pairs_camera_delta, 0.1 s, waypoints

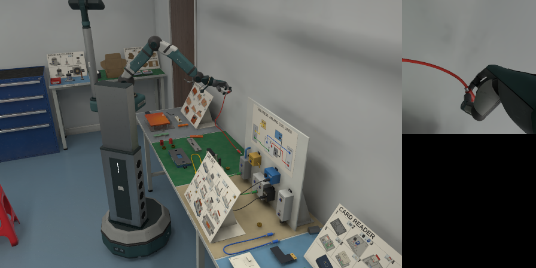R 191 -273 2336, 62 72 -31, 74 -42 52, 2, tips 17 35 106, 18 58 107, 7 46 62. Base. Camera 2063, 0 -90 -44

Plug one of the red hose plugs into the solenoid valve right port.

position x=-15 y=-53 z=-3 rotation rx=-1.2 ry=-1.7 rz=-1.8 grip=-2 thumb thumb_x=+3 thumb_y=+20 thumb_z=-12 index index_x=+4 index_y=-19 index_z=-13 middle middle_x=+0 middle_y=+0 middle_z=+0 | base forward=+0 left=+0 turn_left=+0.0
